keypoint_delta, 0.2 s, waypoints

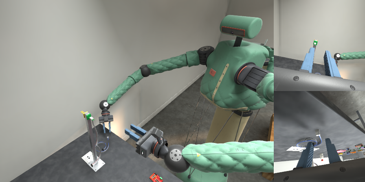R -221 902 909, 15 71 -69, 98 0 21, 30. L -20 460 474, -77 0 64, 64 0 77, 24. Camera 1737, 1 50 86, 100 -1 0

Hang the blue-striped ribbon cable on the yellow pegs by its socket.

R500498501 L500499501500501500500501500
